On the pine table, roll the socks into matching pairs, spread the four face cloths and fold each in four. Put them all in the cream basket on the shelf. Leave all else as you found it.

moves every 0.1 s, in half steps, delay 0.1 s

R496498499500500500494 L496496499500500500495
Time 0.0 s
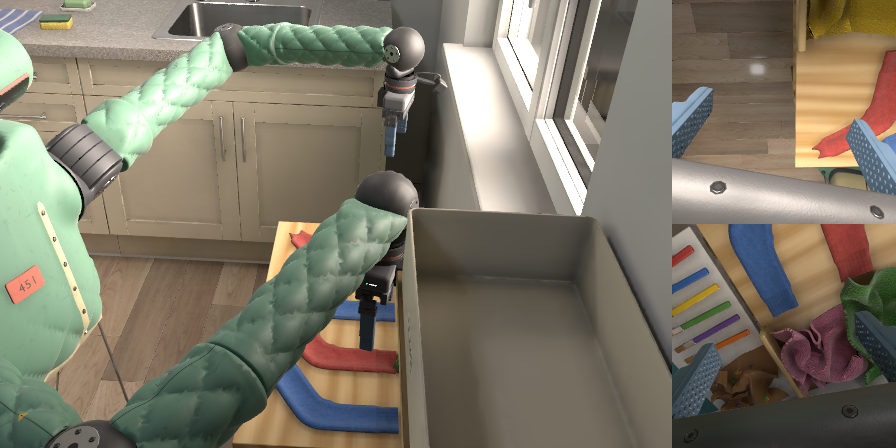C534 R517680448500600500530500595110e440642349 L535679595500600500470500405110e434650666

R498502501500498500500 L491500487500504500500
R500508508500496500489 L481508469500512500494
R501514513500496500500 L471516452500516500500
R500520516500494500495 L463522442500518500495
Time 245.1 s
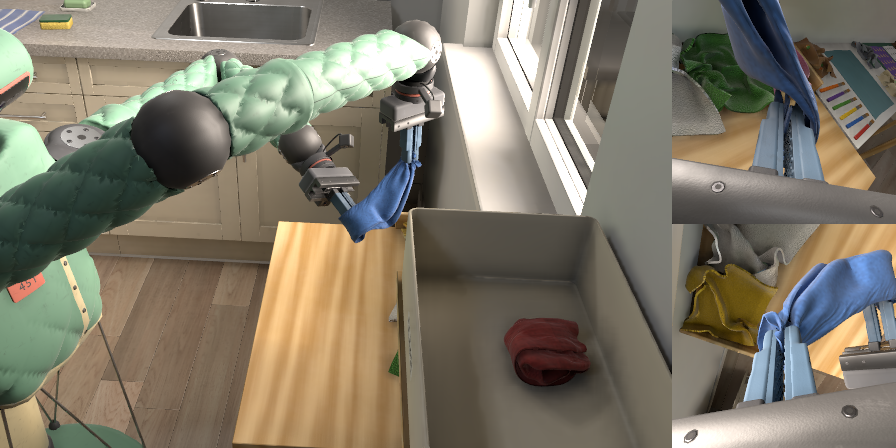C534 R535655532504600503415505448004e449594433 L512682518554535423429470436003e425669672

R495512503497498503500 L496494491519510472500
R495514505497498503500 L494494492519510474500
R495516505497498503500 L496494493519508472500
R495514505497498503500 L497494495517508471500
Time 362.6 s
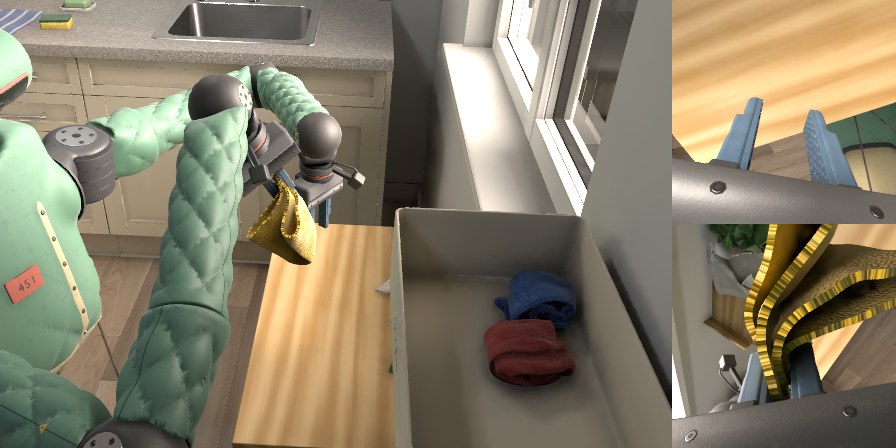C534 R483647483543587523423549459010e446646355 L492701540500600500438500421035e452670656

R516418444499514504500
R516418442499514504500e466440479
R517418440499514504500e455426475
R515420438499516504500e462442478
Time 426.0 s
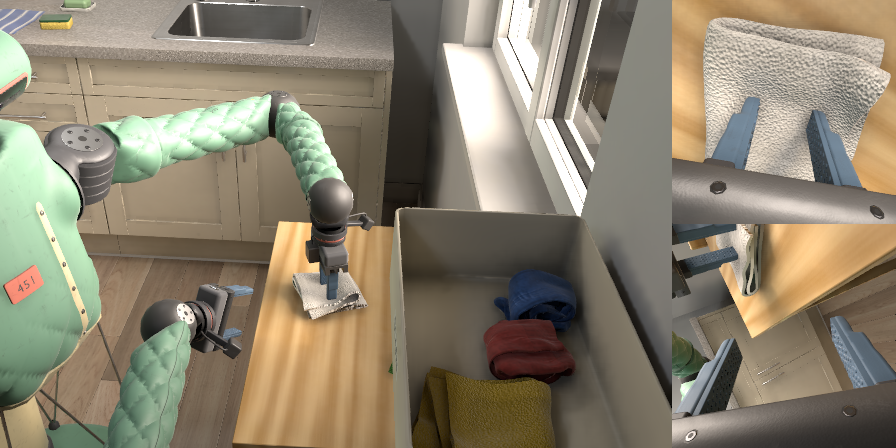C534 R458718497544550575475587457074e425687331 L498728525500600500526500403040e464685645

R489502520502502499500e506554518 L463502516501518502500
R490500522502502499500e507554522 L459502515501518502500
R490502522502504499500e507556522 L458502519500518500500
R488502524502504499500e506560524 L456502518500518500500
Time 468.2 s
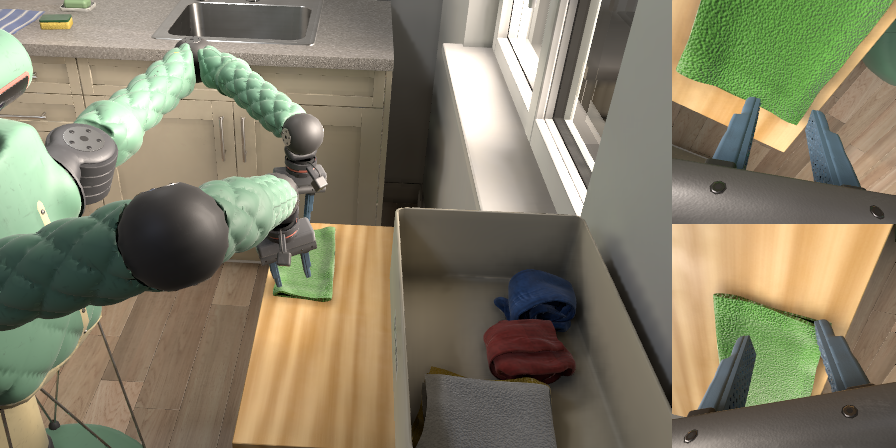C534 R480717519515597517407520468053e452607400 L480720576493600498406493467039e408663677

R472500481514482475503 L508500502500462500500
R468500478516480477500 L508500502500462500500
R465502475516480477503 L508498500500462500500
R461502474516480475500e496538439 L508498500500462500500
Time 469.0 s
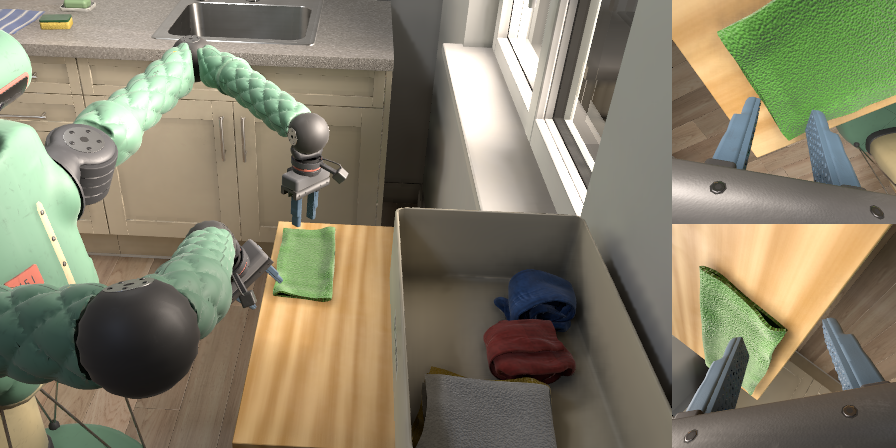C534 R467719510538581545432558455065e448619373 L485721577495600494438493422039e408663677

R464498479516480475503e488626415 L508498502500464500500
R465500481516482475500e483632420 L508500502500464500500
R467500482516482477503e474636422 L508500500500462500500
R471498483516482475500e466636430 L506498501500462500500
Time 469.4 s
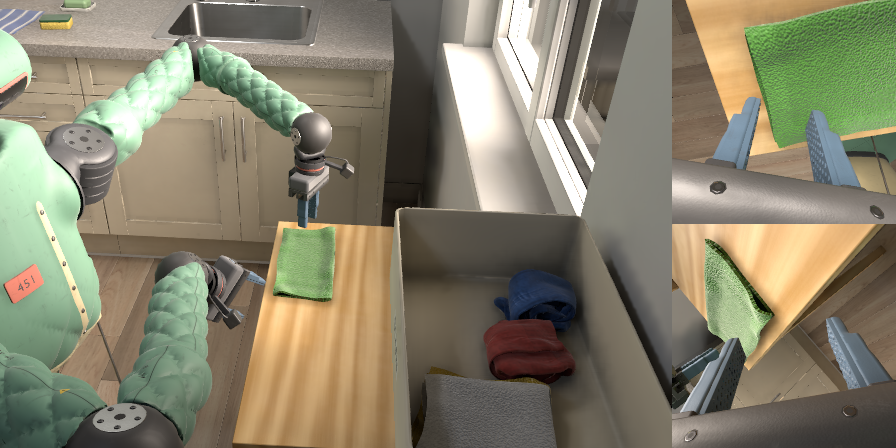C534 R460719506544567560450574454071e445644355 L487721577497600493461493408039e407662677

R475496486516482475503e459632432 L504498501500462500500
R478496488516482475500e454622444 L504498501500462500500
R482496491516482477500e452612453 L502498499500466500500
R489496495510488486500e468570472 L500496498500478498500
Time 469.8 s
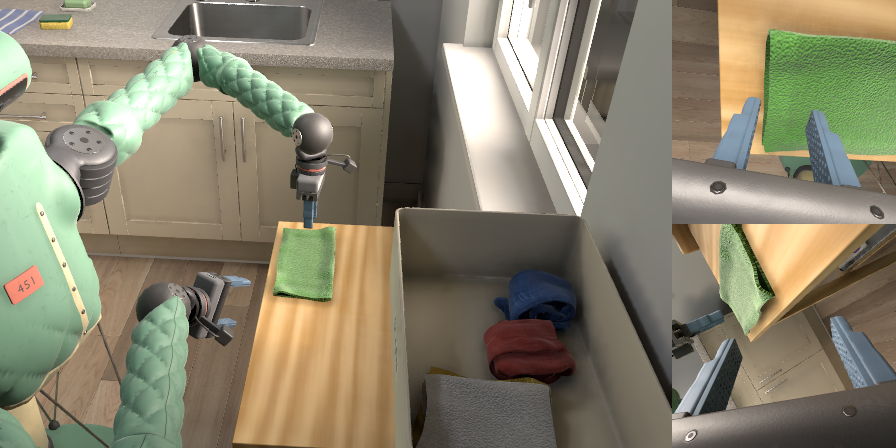C534 R455718503546551572470586458074e437671341 L488721578498600492488492401039e407663678

Re488532491
hold
hold
L498496500
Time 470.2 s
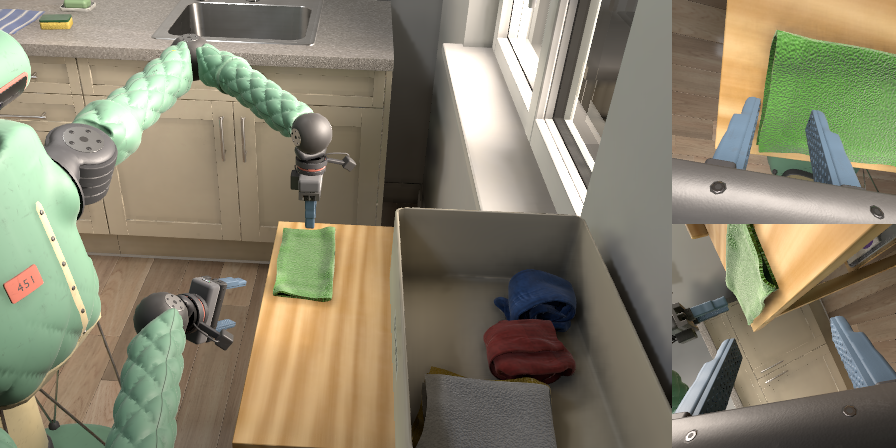C534 R454719503545548575475588459074e433680337 L488722578500600493495493400039e407662678

R499496498
L499504498
L499520498
L499530498500498500500
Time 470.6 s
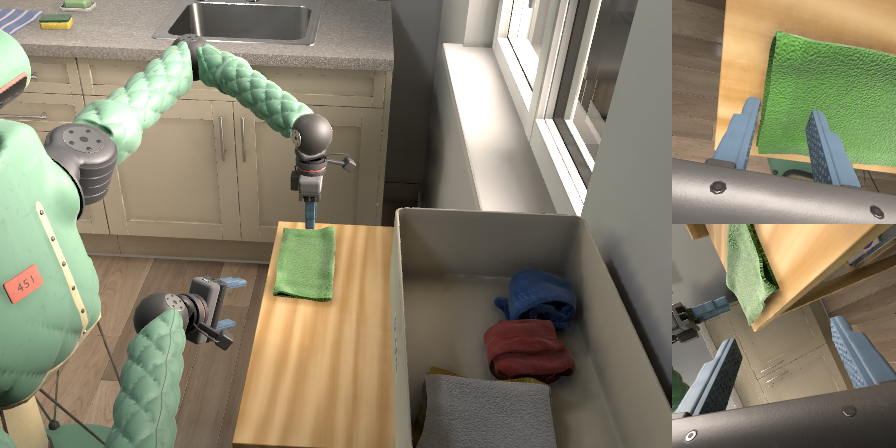C534 R454718503545548575475588459074e432680337 L488723577500600493495493400039e407662678

L499534498
L499528498500498500500
L498516500
L496508499
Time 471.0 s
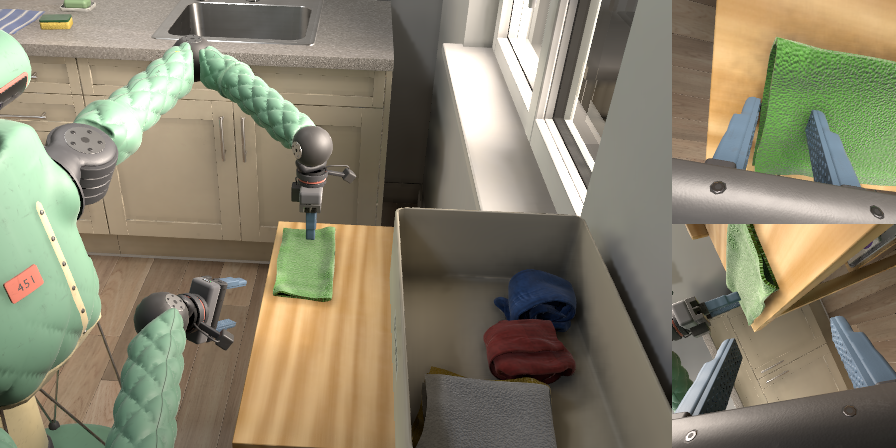C534 R454718503545548575475588459074e433680337 L489729577499600493496492400039e408662677

L496504499
L497502495500500500490
L498502491500500500490
L497500487500500500490
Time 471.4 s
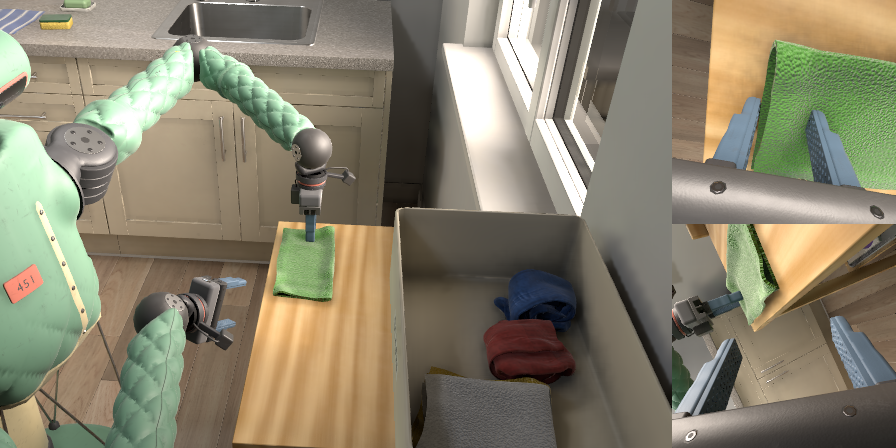C534 R454718503545548575475588459074e433680337 L488730577500600492496492400038e408662677

L497500485500500500490
L498502483500500500490
L498502483500500500490
L497502485500500500491
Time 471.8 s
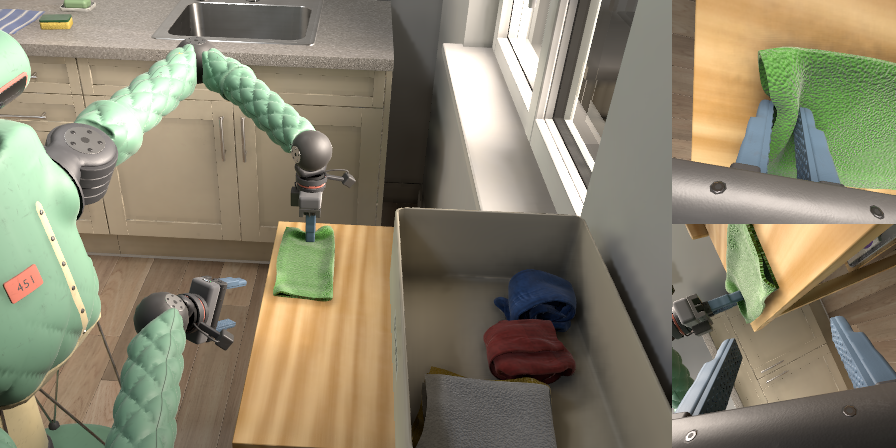C534 R454718503545548575475588459074e433680337 L488730574499600492496492400012e410663677

L497502489500500500494
L498502493500500500494
L499502496500500500494
L499502498
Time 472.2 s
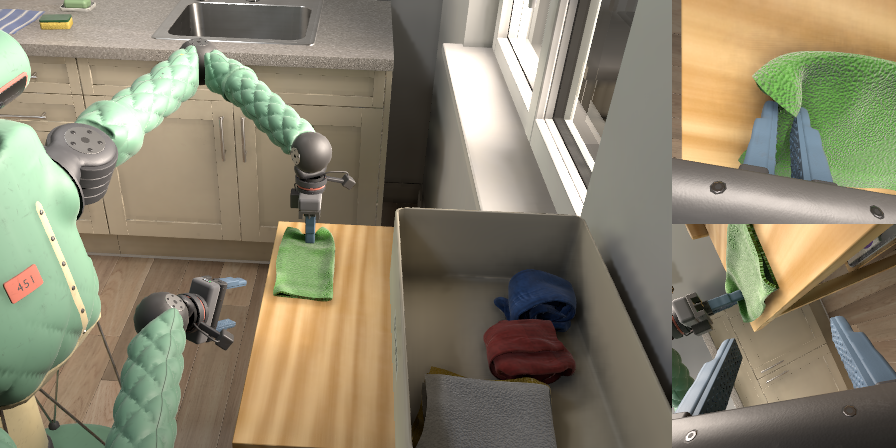C534 R454718503545548575475588459074e433680337 L488730572499600492496492400010e412664676

L498502500502500500495
L498502500502500499495
L498502500500500498495
L498502500500500500500
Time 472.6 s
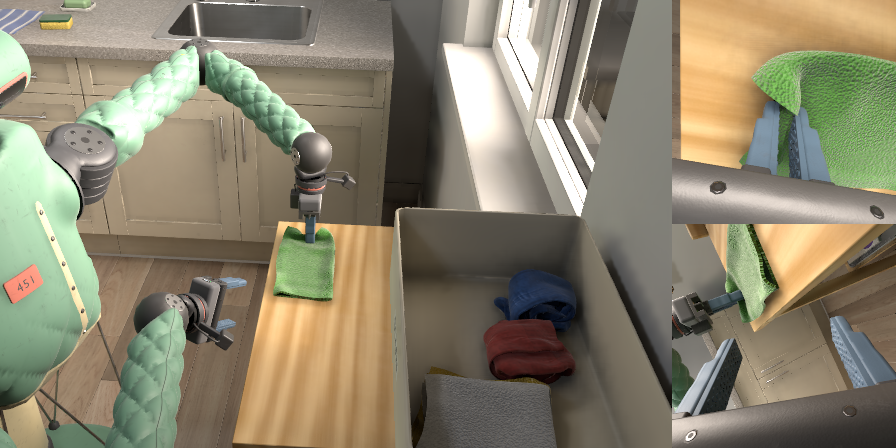C534 R454718503545548575475588459074e433680337 L488730572500600492496492400009e412664676

hold
hold
hold
L497488495
L498474491
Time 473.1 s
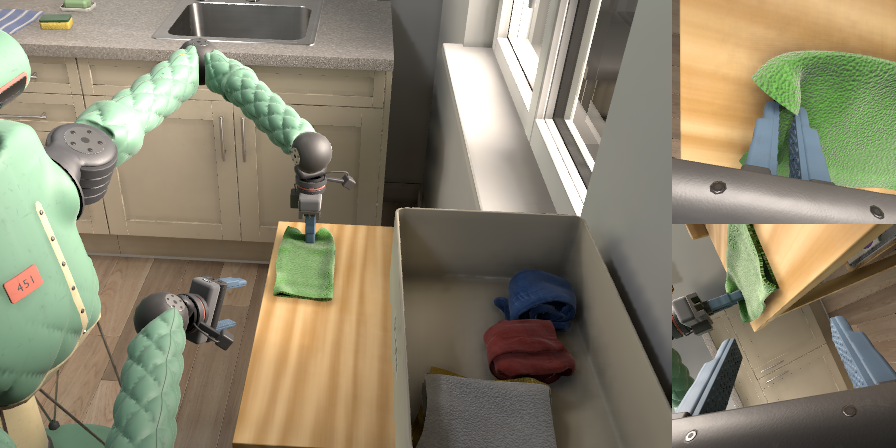C534 R454718503545548575475588459074e433680337 L488730572499600492496492400010e412664676

L497464485
L496458481
L496454474
L496456472500502500500
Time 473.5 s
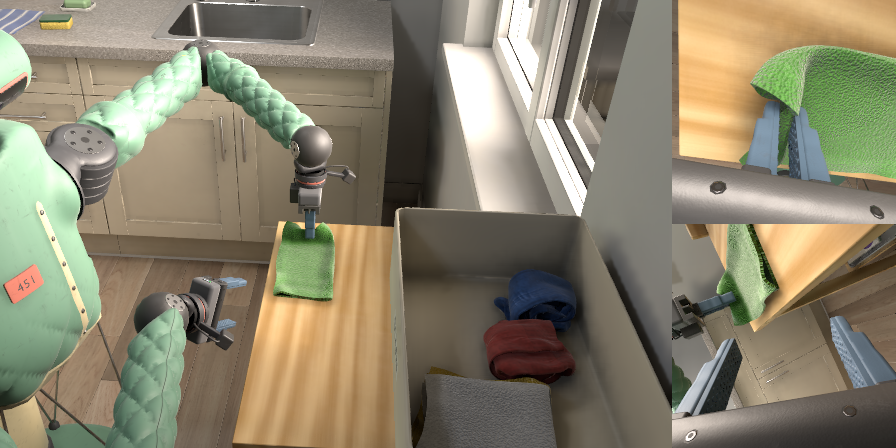C534 R454718503545548575475588459074e433680337 L488724570499600492496492400009e414665676

L496470481
L498488493
hold
hold
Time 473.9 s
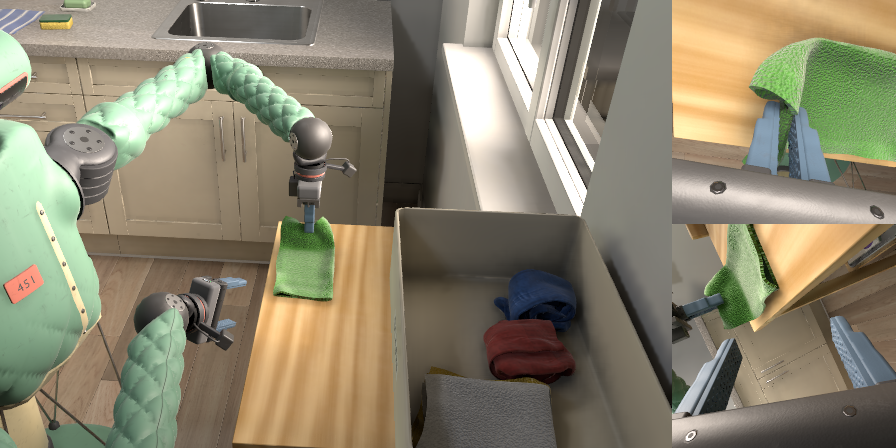C534 R454718503545548575475588459074e433680337 L488719566499600492496492400009e417666675

hold
hold
L498498500
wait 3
L498480483
L496464464502502499500
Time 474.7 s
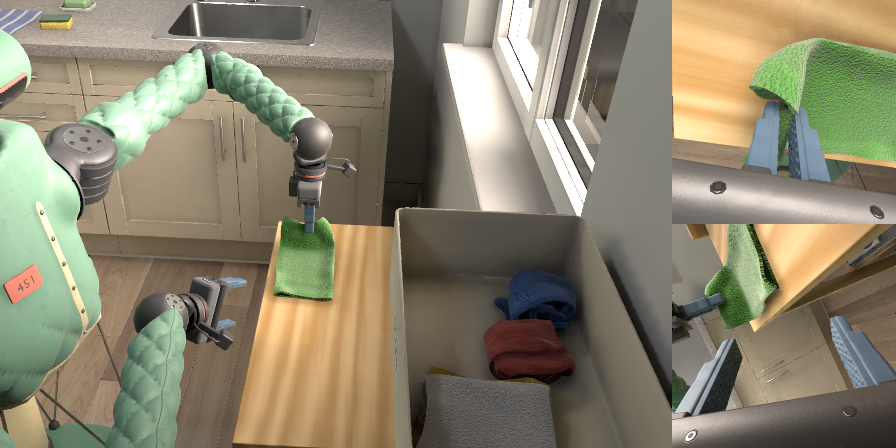C534 R454718503545548575475588459074e433680337 L488719566499600492496492400009e417666675

L497460452
L496466450500502500500
L495472445
R498498500500500498500e502498500 L493478443500502500500e563516470
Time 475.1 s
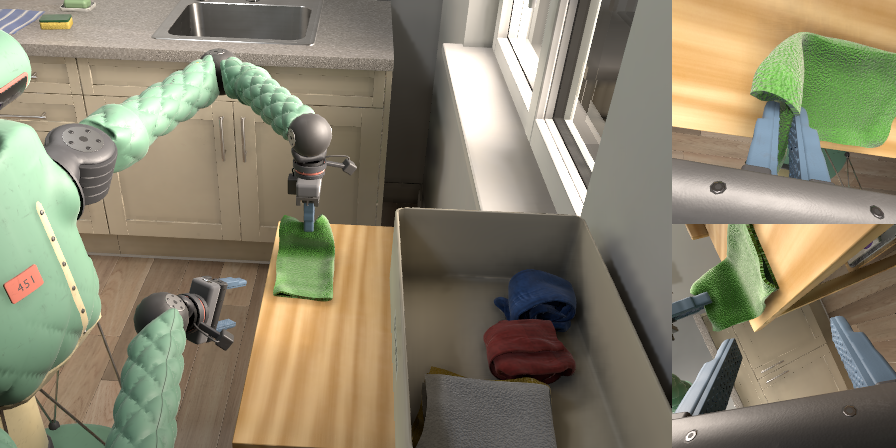C534 R454718503545548575475588459074e433680337 L488712558500600492494492400009e426669671

L495488443
L495496443500502500500
L495508445500502500500
L494514449500502500500
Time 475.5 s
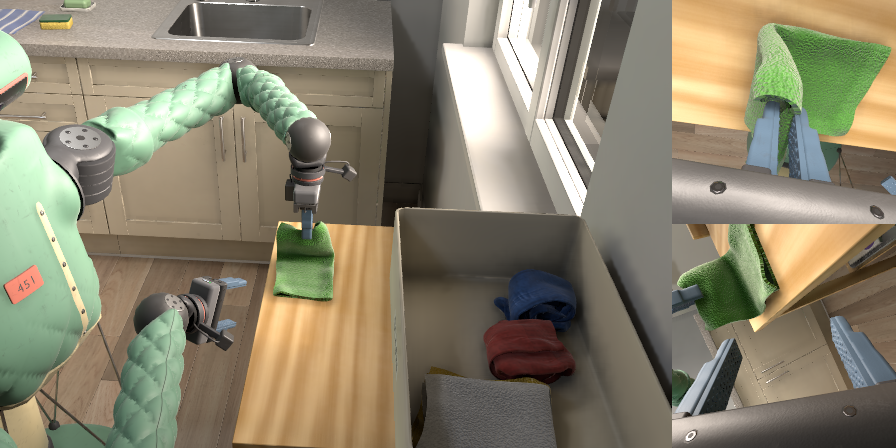C534 R454718503546547575476588460074e433680337 L487710546499600492493492401009e439672665

L495522452500502500500
L494526457
L495532462500502500500
L495532468
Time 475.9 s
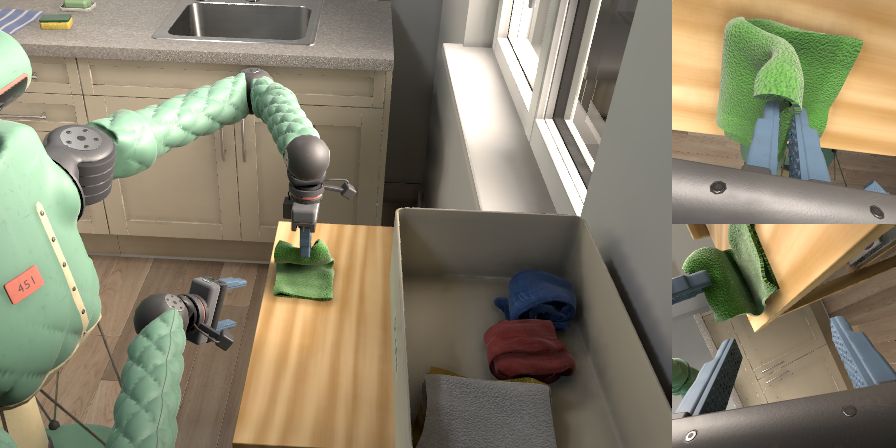C534 R454718503546547575476588459074e433680337 L486715536499600492492492401009e449676659

L496534472
L497534479
L497530485
L497526489
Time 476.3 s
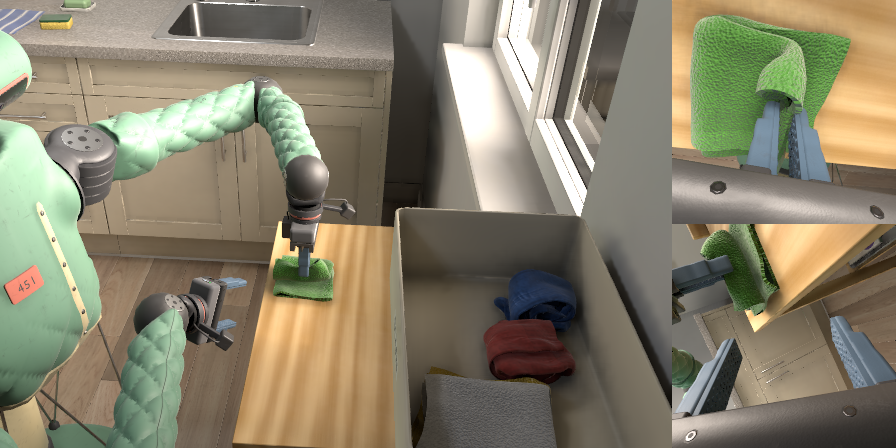C534 R454718503546547575476588459074e433679337 L486723530499600492492492401009e453680655

L498516493
hold
hold
hold
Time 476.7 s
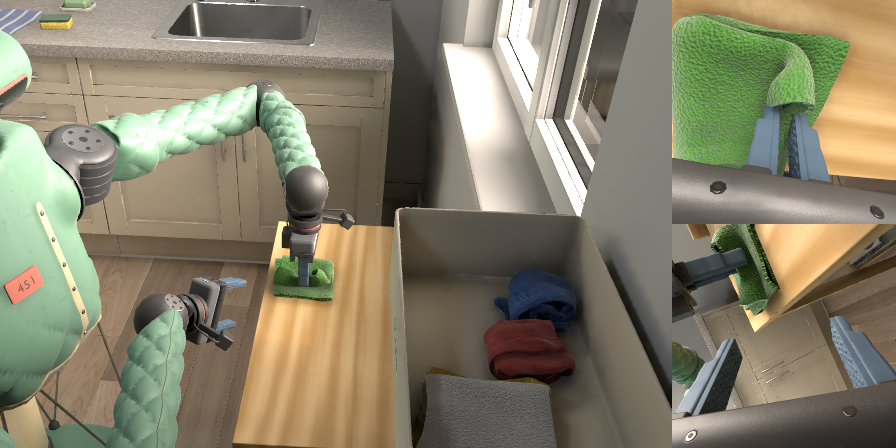C534 R454718503546547575476588460074e433680337 L486726529499600492491492401009e454682654

L498498500
L498498500500500498510
L497496497500500498507
L497494495500500500518
L496492491
L497490487500500500521
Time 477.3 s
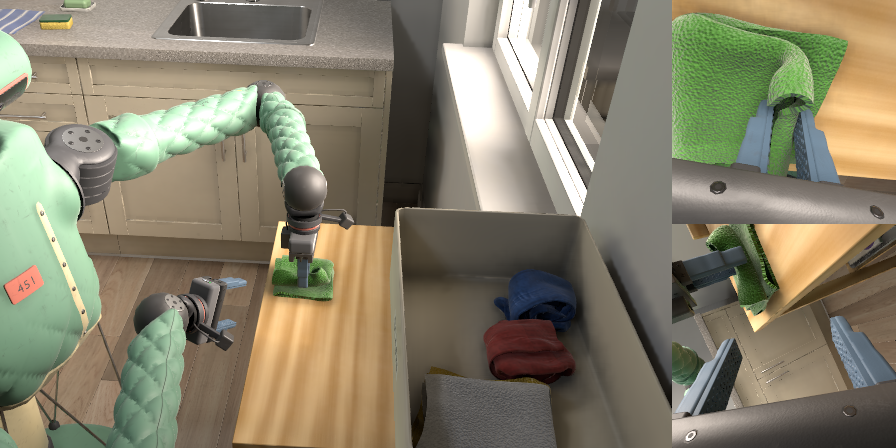C534 R454718503546547575476588459074e433680337 L486726528499600492491492401016e455682653

R496496499 L496486485
L497484485500502500508
L497478485
R498498500 L497474489
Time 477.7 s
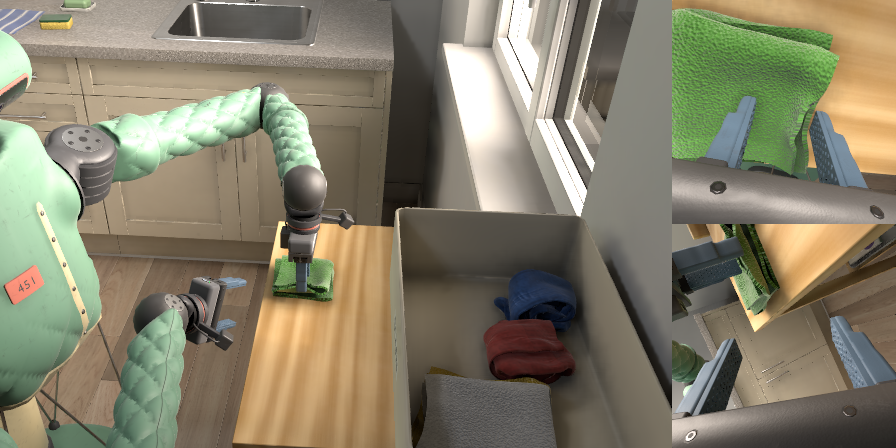C534 R454718503546547575476588460074e433679337 L486724526499600492491492401045e457682651

L499474506504500499500
L500476525509500498496
L502478535511500498500e492482508
L501480537511498498500
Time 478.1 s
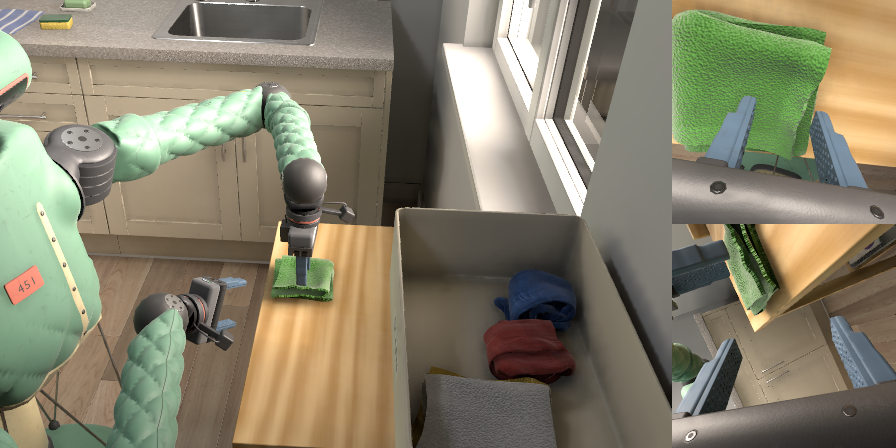C534 R454718503546547575476588460074e433680337 L486720527499600495491495401045e458681651

L502484527
L500492510504500501500
hold
hold
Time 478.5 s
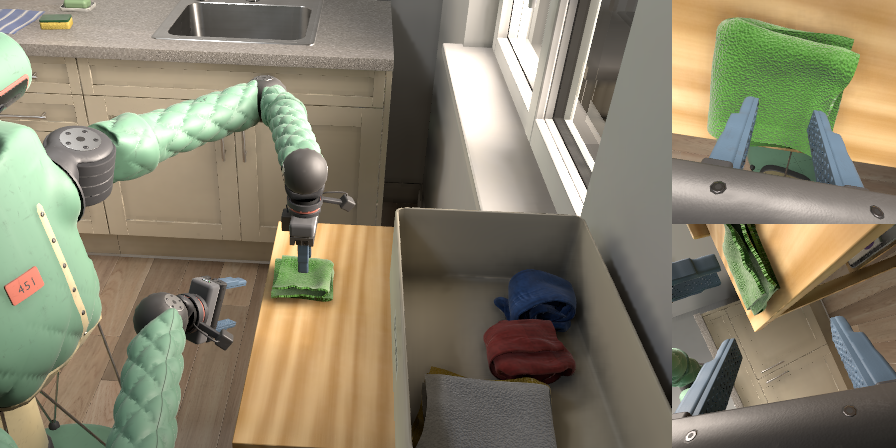C534 R454718503546547575476588459074e433679337 L486717532500600500491500400041e456678653

hold
hold
hold
L499512504
L501526506
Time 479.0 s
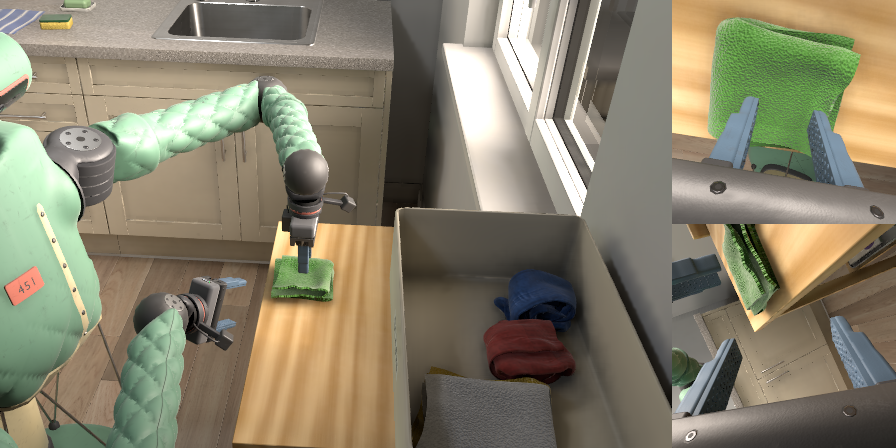C534 R454718503546547575476588459074e433680337 L486717532499600500491500400041e456678653

L500534508
L498536508
L497530505
L498522500
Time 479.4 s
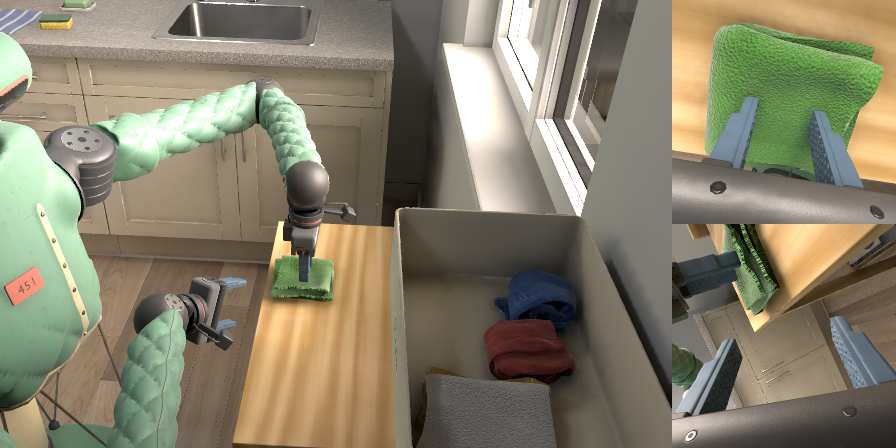C534 R454718503546547575476588459074e433680337 L487725534499600500491500400041e454680654

L499516498
L499510498500500498497
L498506500500500498496
L498502500500500500508
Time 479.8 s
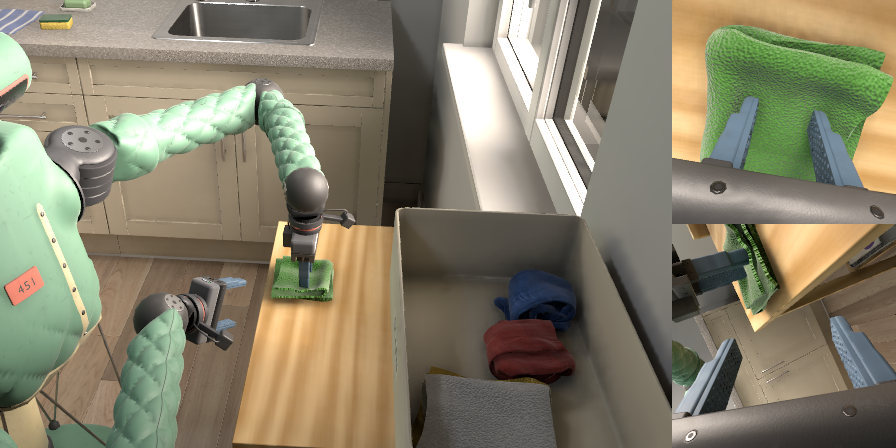C534 R454718503546547575476588460074e433680337 L487728534500600500491500400038e453681655

L498502500
hold
hold
hold
R497498503502502500500e499520504 L490502500500504500500
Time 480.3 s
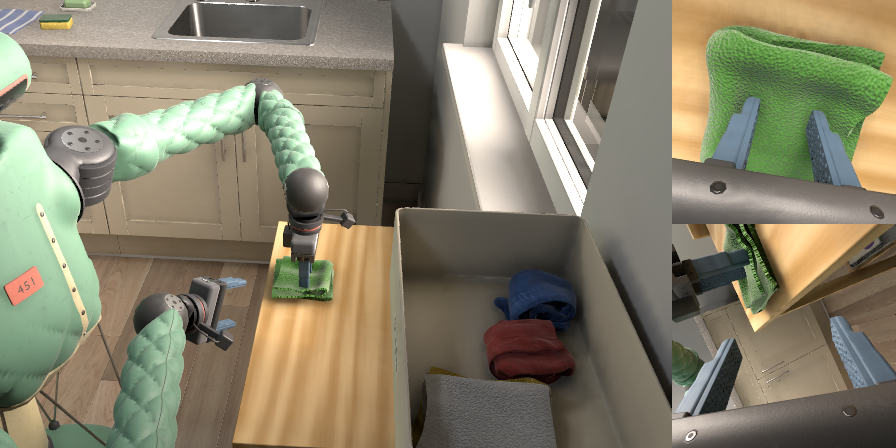C534 R454718503546547575476588460074e433680337 L487728534500600500491500400039e453681655

R496500509e501538506 L480502499500506502500
R495502513502502499500e502550511 L469502499500508502500
R492502515e503552515 L463502499501508502500
R492502515502504499500e503552513 L463502499501508504500
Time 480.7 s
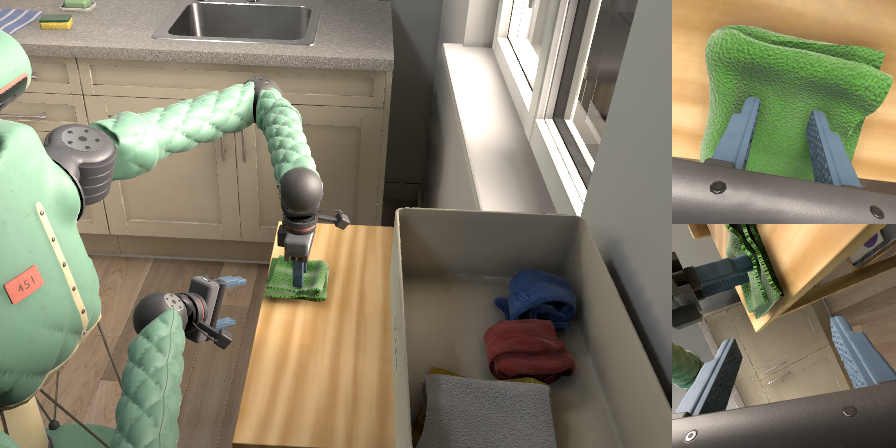C534 R454719505547546575475589461074e433686338 L483728534499600500487500401039e452680656

R492502515502504499500e502554517 L461502499501508504500
R492504515502504499500e502552519 L463502499499508504500
R493502513e498550516 L465502500500508502500
R493502511500502498500e497548514 L469502501501508502500
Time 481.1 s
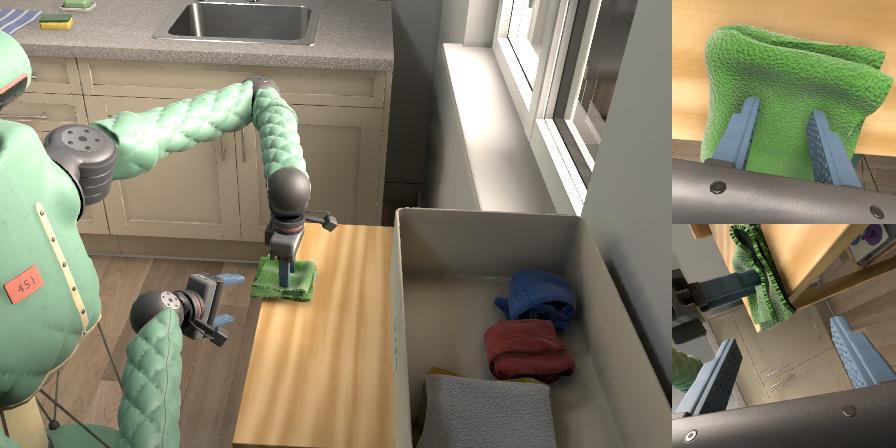C534 R453720508549545575475589463074e434697342 L476728534497600500481499402039e451680656

R496500507500504498500e495546511 L476502498501508504500
R497500503502502499500 L486502499
R498498501
hold
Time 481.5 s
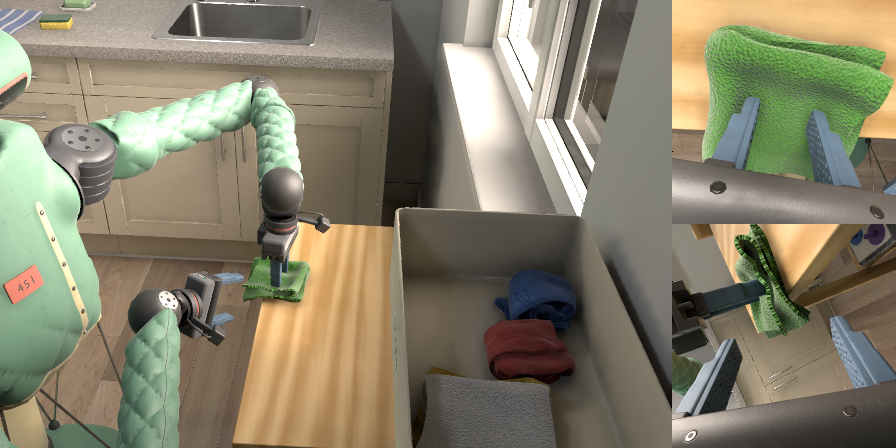C534 R452721510550544574475590464074e433706345 L473728534496600500477499403039e450680657

hold
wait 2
L496490499
L500474500500502500500
L514454501500516500500
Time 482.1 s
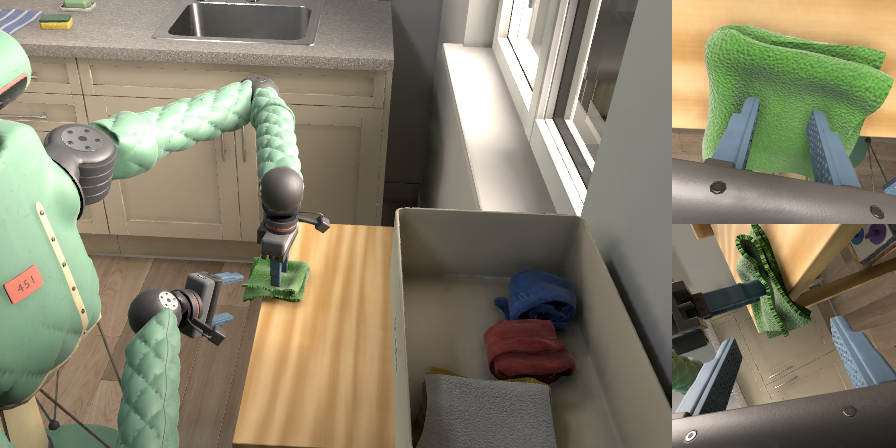C534 R452721510550544574475590464074e433706344 L473728534496600500477499403039e450680657

L531438501500530500497
L544446496498538500500
L547466491499540498497
L549476483499540498500
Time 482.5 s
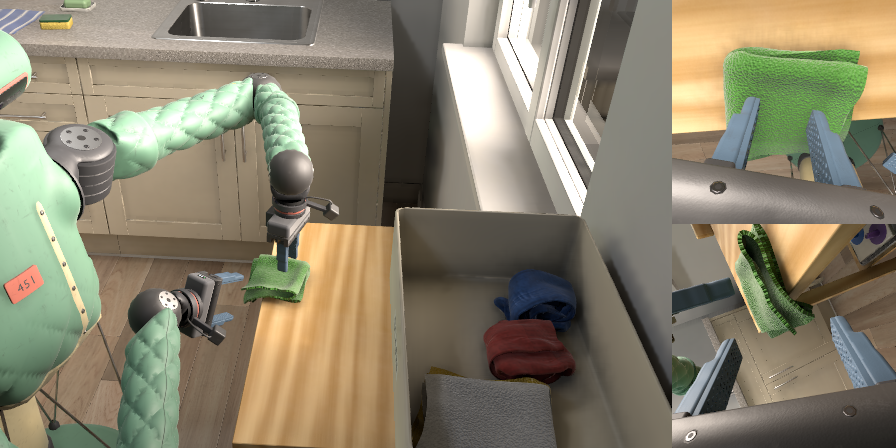C534 R452721510550544574475590464074e433706344 L478718534496600500460499408037e453678656

L551480477500540498500
L552484472500540498500
L551486467499540496500
L550486465499538496500
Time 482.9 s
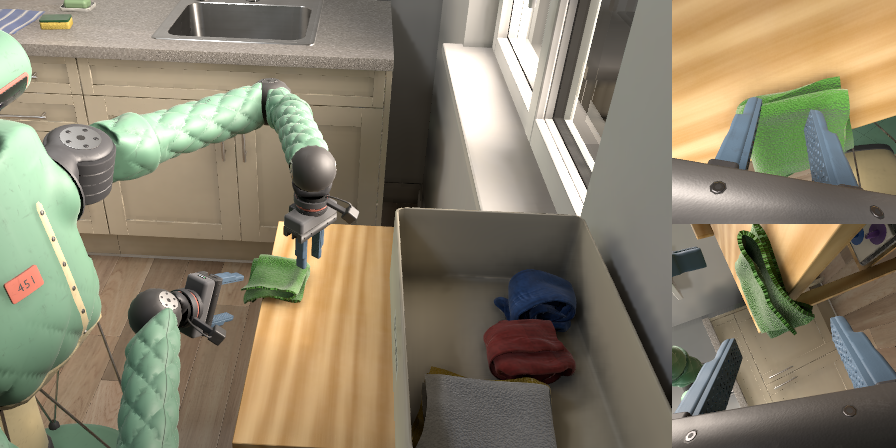C534 R452721510550544574475590464074e433706344 L491714529497600501433499426036e462680648

L548488464499536496500
L531492475499524498500
hold
hold
